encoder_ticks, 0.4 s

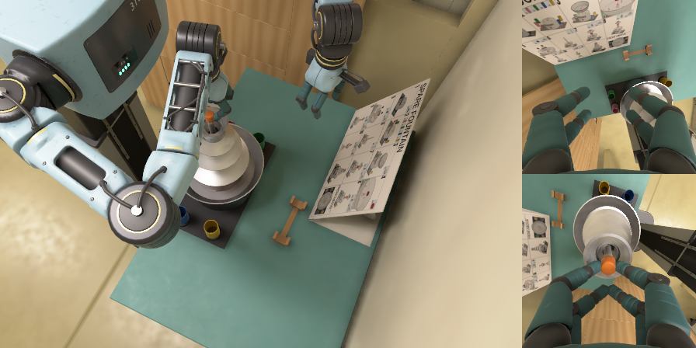R joints 83 18 -81 126 90 -95 -87, 269 15 389, -4 7 -100, -97 -26 2, 15, tips 19 -16 131, 19 15 131, -19 5 128, -19 -7 128. L joints 107 36 -105 98 -77 83 -45, 483 128 401, 1 0 -100, -26 -97 0, 50, tips 19 33 131, 19 -33 131, -19 -34 131, -19 33 131. Torso joints 860. Base. Camera 570 -400 1143, -16 38 -91, 91 42 1
2995,2257,1125,3486,3070,968,1055,15,19,-16,131,19,15,131,-19,5,128,-19,-7,128,3264,2457,855,3161,1167,2995,1531,50,19,33,131,19,-33,131,-19,-34,131,-19,33,131,860,0,0,2048

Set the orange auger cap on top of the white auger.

2981,2261,1105,3488,3045,981,1052,0,19,-8,128,19,0,125,-19,1,126,-19,-3,127,3264,2457,855,3161,1167,2995,1531,50,19,34,132,19,-34,132,-19,-34,131,-19,34,131,860,0,0,2048
